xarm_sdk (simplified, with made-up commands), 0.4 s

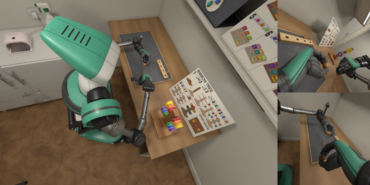R 370 29 918, -15 22 -96, 57 81 10, 19, tips 15 29 124, 23 63 125, 7 64 125, -10 41 57, -22 42 52. L 453 175 929, -43 -90 -7, -89 42 19, 18, tips 14 -29 124, 24 -61 125, 6 -63 125, -10 -43 56, -22 -42 51. Base. Camera 100 -411 1783, 24 37 -90, 95 -30 13
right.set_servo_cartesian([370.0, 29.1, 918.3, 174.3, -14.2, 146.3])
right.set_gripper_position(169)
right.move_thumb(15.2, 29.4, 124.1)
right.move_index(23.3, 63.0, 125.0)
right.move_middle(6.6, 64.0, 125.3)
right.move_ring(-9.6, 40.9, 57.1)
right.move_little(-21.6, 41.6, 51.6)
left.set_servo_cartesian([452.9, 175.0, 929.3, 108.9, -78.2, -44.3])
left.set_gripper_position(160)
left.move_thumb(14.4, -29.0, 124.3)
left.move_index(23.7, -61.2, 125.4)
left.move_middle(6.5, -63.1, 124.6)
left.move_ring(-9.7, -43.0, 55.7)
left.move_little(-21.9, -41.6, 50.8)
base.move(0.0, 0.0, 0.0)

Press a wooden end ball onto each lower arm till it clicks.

right.set_servo_cartesian([361.2, -73.5, 935.4, 170.9, -28.8, 138.5])
right.set_gripper_position(38)
right.move_thumb(16.2, 41.3, 121.1)
right.move_index(22.5, 57.5, 123.3)
right.move_middle(5.6, 58.0, 122.4)
right.move_ring(-10.6, 42.5, 55.7)
right.move_little(-21.2, 41.7, 51.3)
left.set_servo_cartesian([455.8, 109.6, 939.3, 104.0, -78.7, -34.5])
left.set_gripper_position(26)
left.move_thumb(16.7, -41.3, 121.2)
left.move_index(22.0, -52.3, 122.5)
left.move_middle(6.0, -58.9, 123.1)
left.move_ring(-9.8, -42.5, 55.7)
left.move_little(-21.3, -40.8, 51.5)
base.move(0.0, 0.1, 0.0)
